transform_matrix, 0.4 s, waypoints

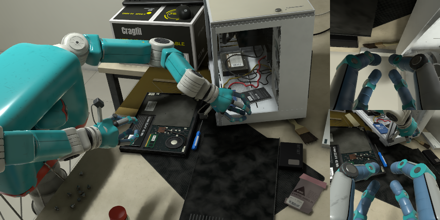R 390 27 215, 37 86 -37, 73 -51 -45, 26, tips 0 -19 123, 20 0 123, 0 20 123, -20 0 123. L 649 307 95, 72 27 -64, -67 52 -53, 19, tips 0 16 123, 16 0 123, 0 -16 123, -17 0 123. Camera 906 -751 936, -37 72 -59, 92 36 -14
right matrix: 0.574 0.732 0.366 0.390 0.101 -0.508 0.856 0.027 0.812 -0.454 -0.366 0.215; gripper: 0.026; thumb: 0.000 -0.019 0.123; index: 0.020 0.000 0.123; middle: 0.000 0.020 0.123; ring: -0.020 0.000 0.123
left matrix: -0.187 -0.667 0.721 0.649 -0.810 0.520 0.271 0.307 -0.556 -0.533 -0.638 0.095; gripper: 0.019; thumb: 0.000 0.016 0.123; index: 0.016 0.000 0.123; middle: 0.000 -0.016 0.123; ring: -0.017 0.000 0.123

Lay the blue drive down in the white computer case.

right matrix: 0.573 0.733 0.367 0.388 0.103 -0.508 0.855 0.028 0.813 -0.452 -0.366 0.216; index: 0.019 0.000 0.123
left matrix: -0.204 -0.654 0.728 0.647 -0.816 0.525 0.243 0.324 -0.541 -0.544 -0.641 0.106; gripper: 0.020; thumb: 0.000 0.017 0.123; index: 0.017 0.000 0.123
